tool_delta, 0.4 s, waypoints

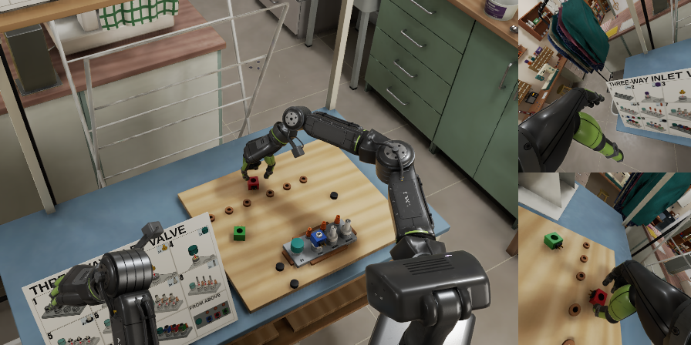R 35 1209 1113, -2 100 -2, -98 -2 -17, 25, tips 15 19 124, 15 75 125, 7 43 74, -10 40 66, -21 39 60. L -260 917 521, 0 100 0, 91 0 -42, 96, tips 15 12 123, 21 -106 124, 4 -106 125, -13 -107 122, -28 -104 102. Base. Camera 1287, 3 73 68, 100 -3 0

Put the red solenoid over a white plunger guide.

R485506510500499503501t500500500i500500500m500501499r500500500l500500500 L500501499 B500500500
